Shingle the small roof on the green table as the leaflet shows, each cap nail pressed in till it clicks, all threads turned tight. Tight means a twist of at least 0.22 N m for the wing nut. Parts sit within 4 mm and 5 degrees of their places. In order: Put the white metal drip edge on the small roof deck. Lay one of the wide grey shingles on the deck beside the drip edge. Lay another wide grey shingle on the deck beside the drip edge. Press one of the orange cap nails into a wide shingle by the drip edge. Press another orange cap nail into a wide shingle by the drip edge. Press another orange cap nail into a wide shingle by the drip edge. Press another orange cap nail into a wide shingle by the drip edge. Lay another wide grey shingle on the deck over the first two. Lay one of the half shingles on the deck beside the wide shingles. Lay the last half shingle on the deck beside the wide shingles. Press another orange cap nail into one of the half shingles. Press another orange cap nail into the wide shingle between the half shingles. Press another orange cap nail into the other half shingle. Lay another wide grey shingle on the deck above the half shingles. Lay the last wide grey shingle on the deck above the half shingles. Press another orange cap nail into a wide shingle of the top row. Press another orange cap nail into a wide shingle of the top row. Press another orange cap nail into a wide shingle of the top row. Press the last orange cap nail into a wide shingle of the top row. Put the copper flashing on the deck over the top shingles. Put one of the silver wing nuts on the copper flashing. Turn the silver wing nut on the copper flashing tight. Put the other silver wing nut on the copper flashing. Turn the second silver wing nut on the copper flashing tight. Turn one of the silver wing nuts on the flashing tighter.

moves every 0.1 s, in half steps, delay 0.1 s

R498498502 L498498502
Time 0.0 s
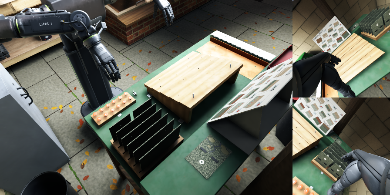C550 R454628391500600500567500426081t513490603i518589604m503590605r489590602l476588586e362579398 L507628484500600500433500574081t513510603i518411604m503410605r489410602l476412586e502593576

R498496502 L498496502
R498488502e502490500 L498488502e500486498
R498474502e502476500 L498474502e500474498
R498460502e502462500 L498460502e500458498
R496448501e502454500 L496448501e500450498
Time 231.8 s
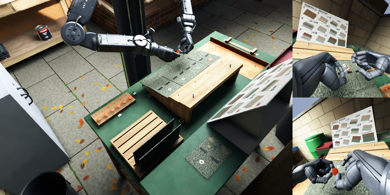C550 R524656452565552556565500424014t514520591i514558592m505536562r491534555l482533550e414607429 L530662457435552444435500576000t516468591i516457592m505463553r492464547l481465543e547632574

hold
hold
R503500503497500503500
R507500506494498509500
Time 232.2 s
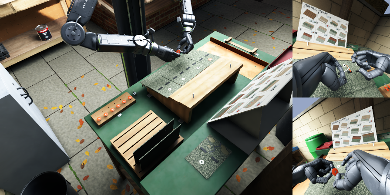C550 R524656452565552556565500424014t514520591i514558592m505536562r491534555l482533550e414607428 L530662457435552444435500576000t516468591i516457592m505463553r492464547l481465543e547632574

R512502509490494516500
R514504511486492524500
R515508514488492524500
R515510516491492521500
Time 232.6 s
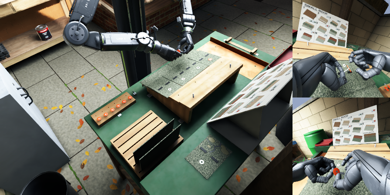C550 R527658454555563554568504426014t514520591i514558592m505536562r491534555l482533550e421604422 L530662457435552444435500576000t516468591i516457592m505463553r492464547l481465543e547632574

R511510513
R508508512
hold
hold
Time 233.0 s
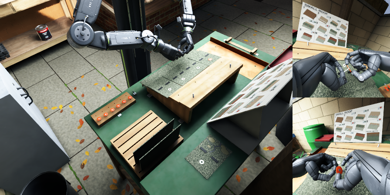C550 R528659455552566554569505428014t514520591i514558592m505536562r491534555l482533550e425605420 L530662457435552444435500576000t516468591i516457592m505463553r492464547l481465543e547632574

R500500502
Rt500503500i500497500
Rt500505500i500495500
Ri500495500
Rt500500499i500499499
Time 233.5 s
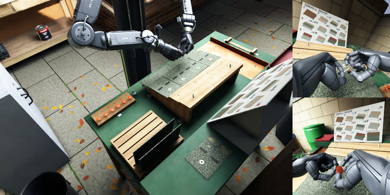C550 R528659455552566554569505428010t514523591i514555592m505536562r491534555l482533550e425605420 L530662457435552444435500576000t516468591i516457592m505463553r492464547l481465543e547632574

Rt500502498i500498498m500500498r500500499l500500499
Rm500500497r500500497l500500498
Rt500503499i500497499
Rt500503500m500500497l501500498 Lt499495497
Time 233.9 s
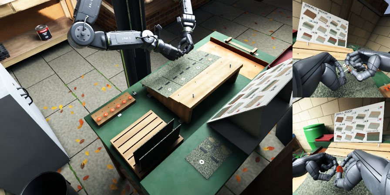C550 R528659455552566554569505428008t514524590i515553590m505537560r491534554l482533549e425605420 L530662457435552444435500576000t516468591i516457592m505463553r492464547l481465543e547632574

Rm500500497r500500498l501500498
Rt501504499i501497499r500500498
Rm500500497r500500498l500500498
Rr500501498l500500498
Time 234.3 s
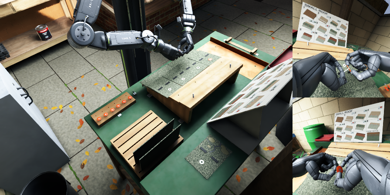C550 R528659455552566554569505428008t514524590i515553591m505537557r491534551l482533547e425605420 L530662457435552444435500576000t515468591i516457592m505463553r492464547l481465543e547632574

Rt500504499m500501498
Rl500501499 Lt500497499i501503499
Rr500501499l500501499 Lt500501500i500501500
Li500499500
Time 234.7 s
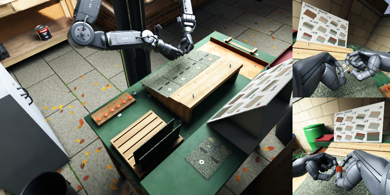C550 R528659455552566554569505428009t514524590i515553591m505537555r492535550l482534545e425604420 L530662457435552444435500576000t515468591i516457592m505463553r492464547l481465543e547632574

Lt500502500i499498500
Lt500503500i499497500
Lt500504500i499497500
Lt500507500i499491500m500500502r500500501l501501502
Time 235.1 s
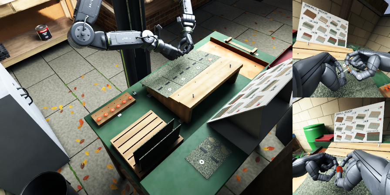C550 R528659455552566554569505428008t514524591i515553591m505537555r492535549l482534544e425605420 L530662457435552444435500576000t515470591i516455592m505463553r492464547l481465543e547632574

Lt500505500m500502504r500503503l501502503
Lm500501506r500502505l500501504
Lm500501506r500501503
L499498504m500499505r500500502l500500501
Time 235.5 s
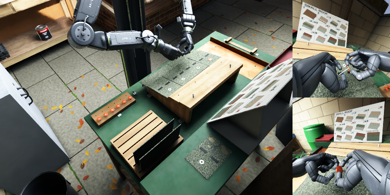C550 R528659455552566554569505428008t514524591i515553591m505537555r492535549l482534544e425605420 L530662457435552444435500576008t515476591i515446592m505464559r492466552l482467547e547632574

L503496505t500499500r500500502l500500501
L510490510r500501502l500500501
L520484519r500500502
L530474529r500500502l501500501
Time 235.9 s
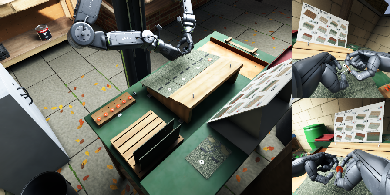C550 R528659455552566554569505428008t514524591i515553591m505537555r492535549l482534544e425605420 L532661459435552444435500576007t515475591i515446592m505463562r492467554l481467548e548631575

L541466538l501500501
L541466538l500500501
L534472532l500500501
L522480521
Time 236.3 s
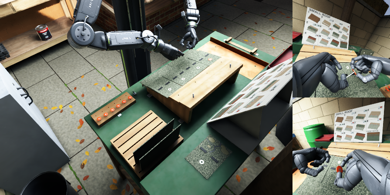C550 R528659455552566554569505428008t514524591i515553591m505537555r492535549l482534544e425605420 L538656464435552444435500576007t515475591i515446592m505463562r492467555l482467549e555627581

L511488513
hold
Ll500500501
hold
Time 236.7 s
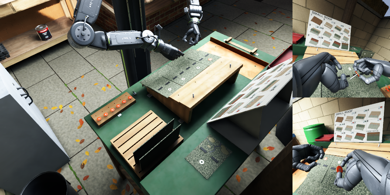C550 R528659455552566554569505428008t514524591i515553591m505537555r492535549l482534544e425605420 L540654466435552444435500576007t515475591i515446592m505463562r492467555l482467550e557625582

hold
L507498506500504498500l501501500
L516498510502508492500
L532498520502514484500
R500500502498500500500 L545496527503520476500
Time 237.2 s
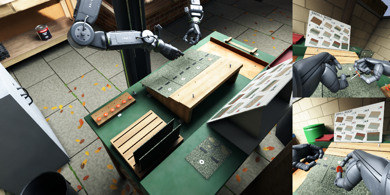C550 R528659455552566554569505428008t514524591i515553591m505537555r492535549l482534544e425605420 L541654467435554446437501577007t515475591i515446592m505463562r492467555l482467550e562623583

R502500502498500502500 L556496535505526470500
R503500503496498501500 L561494538505530468500
R510500500489492504500 L565494539507532467500
R517500496480488506500 L567494540507532467500
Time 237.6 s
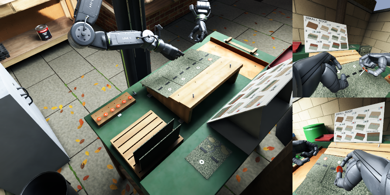C550 R529660455551568553570504429008t514524591i515553591m505537555r492535549l482534544e426605420 L552654473439568459452509587007t515475591i515446592m505463562r492467555l482468550e579609583

R526500494472482508500t502504498 L567494540508530465500
R532502493465478511500 L567496540506530464500
R535502491460476512500 L567496540506530464500
R537502492459474511500 L567494542505530466500
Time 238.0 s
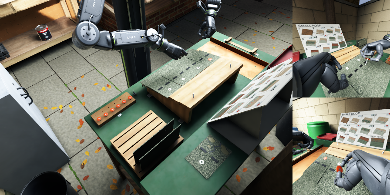C550 R534661454541579545578495437008t516525590i515553591m505537555r492535549l482534544e434603416 L564654480448581472471514595007t515475591i515446592m505463562r492467555l482468550e593592581

R537502492459474511500 L565494541507530467500
R537504492459474511500e575478476 L563494541507532467500
R537504492460476514500t499503499i500496499 L561494538508532465500
R536504494460476514500 L559494538505532466500
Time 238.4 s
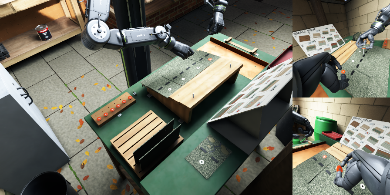C550 R540662452530591530587487452007t516525590i515553591m505538555r492535549l482534544e446600412 L576654487461591484491514599007t515475591i515446592m505463562r492467555l482468550e596582582

R536504494460476514500 L559496538505532466500
R536504494459474511500 L561496538506532464500
R537504492459474511500 L561496538508532465500
R534504493459474511500 L561496540508530465500
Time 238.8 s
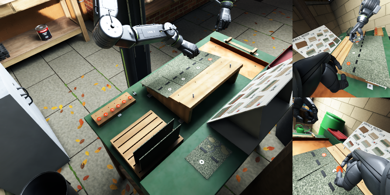C550 R546663450521597513593484466007t515525590i515552591m505538555r492535549l482534544e459596411 L586654493476597492509511599007t515475591i515446592m505463562r492467555l482468550e596578584

R534504493460476512500e573474502 L557496537507530467500
R532508493462476512500e570476506 L553496537507528469500
R528518494467480509500e561486510 L543496528506522475500
R519530496476484507500 L530498521504516482500
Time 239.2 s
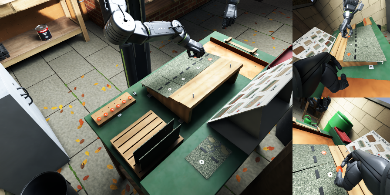C550 R552665448514599493598485484007t515525590i515552591m505538555r492535549l482534544e470593411 L596653500494600499528503596007t515475591i515446592m505463562r492467555l482468550e596574586

R511534498485492503500 L516498512
R502530498493496503500
R498520500
L496498499500500498500
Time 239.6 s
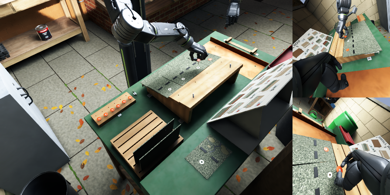C550 R554670447512598485599487491007t515525590i515552591m505538555r492535549l482534544e473595413 L600653502499600500533500595007t515475591i515446592m505463562r492467555l482468550e596574586

hold
hold
hold
hold
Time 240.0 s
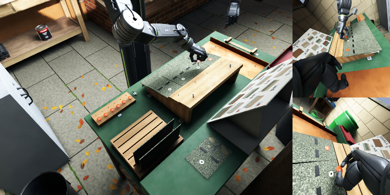C550 R554671448512598485599487491007t515525590i515552591m505538555r492535549l482534544e473595413 L600653502500600500533500595007t515475591i515446592m505463562r492467555l482468550e596574586

hold
R496498499
L494498499
hold
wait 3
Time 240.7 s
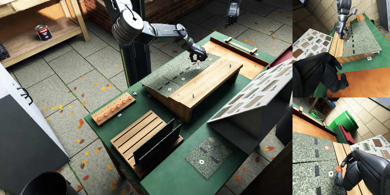C550 R554671447512598485599487491007t515525590i515552591m505538555r492535549l482534544e473595413 L599653502500600500533500595007t515475591i515446592m505463562r492467555l482468550e596574586

R496500501498500498500
R496502501495500495500
R495504503494500492500
R495508503492500490500
R495510503492500492500
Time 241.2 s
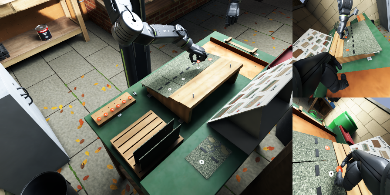C550 R554672448516597482598482491007t515525590i515552591m505538555r492535549l482534544e472597414 L599653502500600500533500595007t515475591i515446592m505463562r492467555l482468550e596574586

R496510501
R498510500
R498508498
R498506498
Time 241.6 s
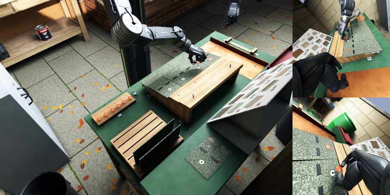C550 R554673447517596480598481492007t515525590i515552591m505538555r492535549l482534544e472599415 L599653502500600500533500595007t515475591i515446592m505463562r492467555l482468550e596574586

R498502498
R498500498
R499498496
hold
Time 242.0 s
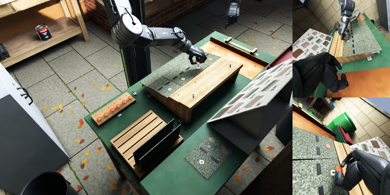C550 R554674447517596480598481492007t515525590i515552591m505538555r492535549l482534544e472600415 L599653502500600500533500595007t515475591i515446592m505463562r492467555l482468550e596574586

R499498496
hold
R498500500
hold
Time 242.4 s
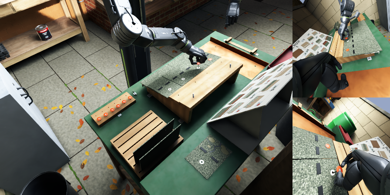C550 R554674446517596480598481492007t515525590i515552591m505538555r492535549l482534544e472599415 L599653502500600500533500595007t515475591i515446592m505463562r492467555l482468550e596574586

R498504502
R498506500
R498508500
R498506500
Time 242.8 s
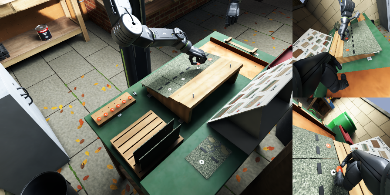C550 R554675446517596480598481492007t515525590i515552591m505538555r492535549l482534544e472600415 L599653502500600500533500595007t515475591i515446592m505463562r492467555l482468550e596574586

R498506500
hold
hold
hold
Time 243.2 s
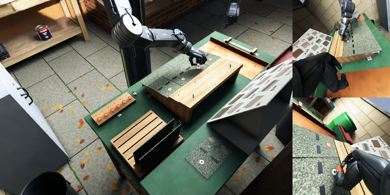C550 R554676446517596480598481492007t515525590i515552591m505538555r492535549l482534544e472601416 L599653502500600500533500595007t515475591i515446592m505463562r492467555l482468550e596574586

R500508500502500500500t500505498i501495498e508496502
R500516498505500503500t501510496i502491496
R501524496507500506500t501512495i502489495
R501530494508500508500r500500499
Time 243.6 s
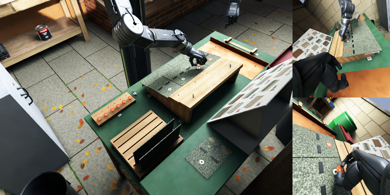C550 R555677446516597482598482491006t515526590i515552591m505538555r492535549l482534544e473600416 L599653502500600500533500595007t515475591i515446592m505463562r492467555l482468550e596574586

R501532494506500508500t501513494i502488494m500500499l500501499
R499532494505500505500r500501499
R499530496t502514494i503487494r500501499
R498522498
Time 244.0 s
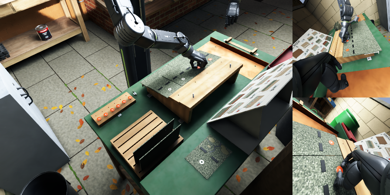C550 R555681445513598485598485491006t514526589i517552590m505538554r492536548l482535544e474601417 L599653502500600500533500595007t515475591i515446592m505463562r492467555l482468550e596574586

hold
Rt503515494i496488494m500500499r500500499l500500499
Ri494489495
Rt503514494
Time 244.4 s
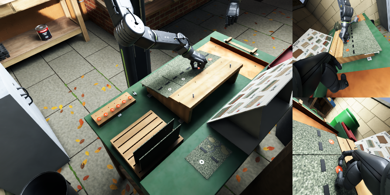C550 R555681446513598486598485491004t511528589i519551590m505537553r492536547l481535543e474601417 L599653502500600500533500595007t515475591i515446592m505463562r492467555l482468550e596574586

hold
Rt505510496i500490496
R497510495t505508497i501495498m500500501r500500501l500500501
R500498498t502498501i498509504m500499503r500499503l501499503
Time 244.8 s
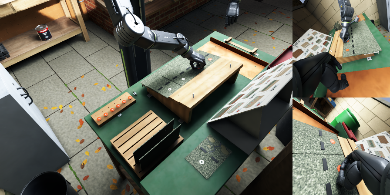C550 R555681446513598485599486491000t513531587i517542585m505537553r492536547l481535543e474601417 L599653501500600500533500595007t515475591i515446592m505463562r492467555l482468550e596574586

R500494500t501490504i497518506m500499505r500498507l501498505
R500492502t501485503i497520506m500499508r500499505l501498505
Rt500485502i497519504
R493496503t500486502r500500502l500500503
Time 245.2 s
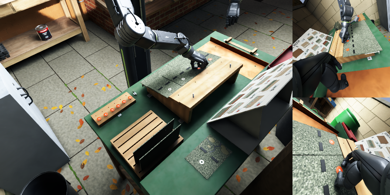C550 R556681446513598485599486491012t513523590i514559590m505536561r492534553l482533548e474601417 L600653501500600500533500595007t515475591i515446592m505463562r492467555l482468550e596574586

R491494502t501487501i499509502m500501502
R489488504t501488500i499507501r500500502
R483476502502502500500t501493500i500503501r500500501
R476466499502506500500t500507499i501493499m500500499l500500499e487480483
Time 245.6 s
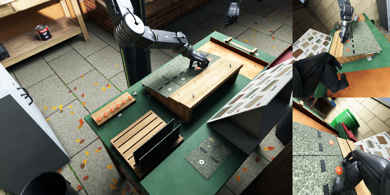C550 R554679446513598485599486490029t514511591i513568592m505537563r492534555l482533550e473600416 L599653502500600500533500595007t515475591i515446592m505463562r492467555l482468550e596574586

R457466490504516501500t500515497i502485496m500500497r500500498l500500498e468482478
R433476481504528501500t500504500i500497500m500499500r500500501l501500500e447492480
R412488472506538499500t500500501i500499501m500500501e426504483
R397500465506544499500l500500501e416510489 L496498501
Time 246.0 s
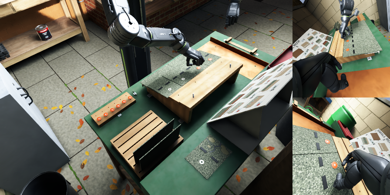C550 R545674443511598486596486477017t514519590i514560591m505536562r492534555l482533550e465598413 L600653501500600500533500595007t515475591i515446592m505463562r492467555l482468550e596574586

R392506461508546500500t500500501e411510494
R390508459508548502500t500503499i500495499r500500499e413508497
R390510459508550502500t501510496i502489496m500500497r500500497l500500498e414506501
R390510459506550501500t500501499i500501500m499500500r500499500l501500500e415502504
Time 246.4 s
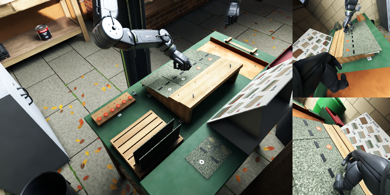C550 R525675436507599489584489448009t514523589i515553589m505537561r492534554l482533549e450599412 L599653502500600500533500595007t515475591i515446592m505463562r492467555l482468550e596574586

R390510459506548501500t500498501i499504501m500500501e417496506
R390510459508548502500l500500501e419490506
R390510461508548502500e421486507
R390510459508548500500t500499500e422484509
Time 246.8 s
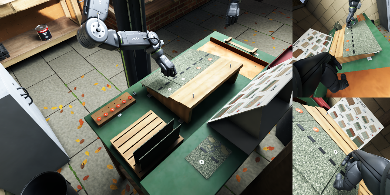C550 R509677430504600492569492428016t514520591i514559591m505537563r492533556l482533550e436598413 L599653502500600500533500595007t515475591i515446592m505463562r492467555l482468550e596574586

R390508459506548499500e426480510
R390508459508548502500
R390508461508548502500
R390510459508548502500
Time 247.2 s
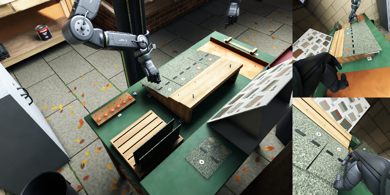C550 R491678423502600496546496411016t514520590i514559591m505537563r492533556l482533550e423594415 L599653502500600500533500595007t515475591i515446592m505463562r492467555l482468550e596574586

R390512459506546501500
R390518459506540501500
R394530462504532501500e454470514
R401544466502520500500
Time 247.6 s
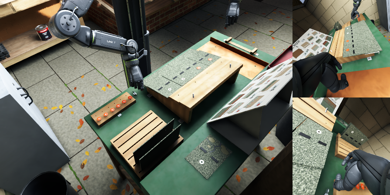C550 R470682415501600499522499402016t514520590i514559591m505537563r492533556l482533550e412589418 L599653502500600500533500595007t515475591i515446592m505463562r492467555l482468550e596574586

R422548472502510500500
R449542482
R471528491
R488514497
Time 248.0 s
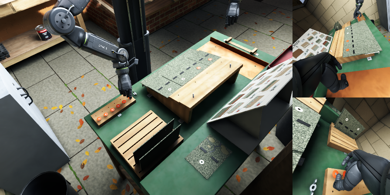C550 R462689412501600500519500402016t514520590i514559591m505537563r492533556l482533550e410588419 L599653501500600500533500595007t515475591i515446592m505463562r492467555l482468550e596574586

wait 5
R500500502
hold
hold
R500500502
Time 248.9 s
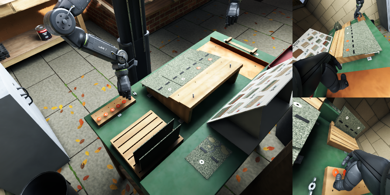C550 R462690412500600500519500402016t514520590i514559591m505537563r492533556l482533550e410589419 L599653501500600500533500595007t515475591i515446592m505463562r492467555l482468550e596574586

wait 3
R498504502
R498510502
R499520504
R499526504500500502500
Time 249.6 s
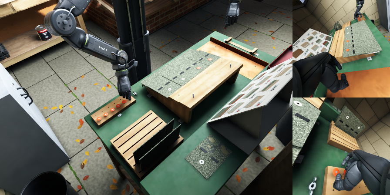C550 R462691412500600500519500402016t514520590i514559591m505537563r492533556l482533550e411590419 L599653501500600500533500595007t515475591i515446592m505463562r492467555l482468550e596574586

R499524504
R498518502
R500510502
hold
